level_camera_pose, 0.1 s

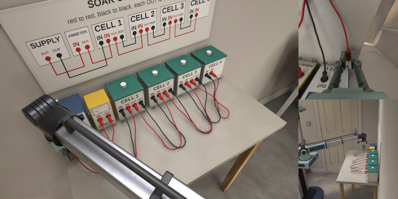R -300 576 313, 0 100 0, -73 0 -69, 12. Base. Camera 629, -4 72 70, 100 6 0
R425644328500600500427500431012 B500500500

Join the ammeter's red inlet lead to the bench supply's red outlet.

R425639336500600500415500447000
